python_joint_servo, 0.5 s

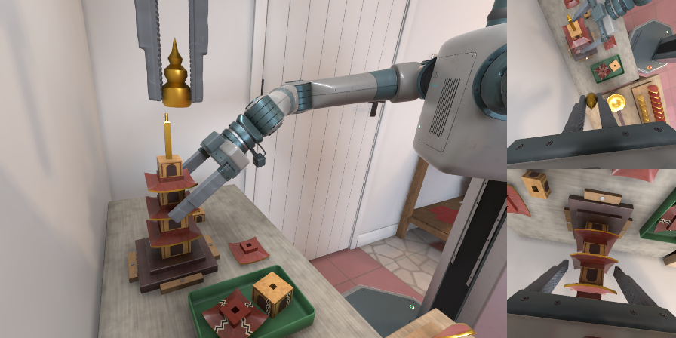R joints 79 -7 -92 83 36 -58 63, 665 318 147, 58 51 -64, -66 75 0, 110. L joints -30 123 38 94 118 -91 142, 542 487 377, 0 1 -100, -88 -47 0, 26. Torso joints 620. Base. Camera 403 718 396, 22 -91 -35, -96 -26 6
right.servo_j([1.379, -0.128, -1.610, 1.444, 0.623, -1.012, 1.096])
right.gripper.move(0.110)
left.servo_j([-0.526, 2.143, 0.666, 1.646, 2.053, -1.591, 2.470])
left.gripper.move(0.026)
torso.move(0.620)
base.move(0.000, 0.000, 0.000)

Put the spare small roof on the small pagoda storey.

right.servo_j([1.380, 0.035, -1.604, 1.756, 0.577, -1.139, 1.185])
left.gripper.move(0.000)
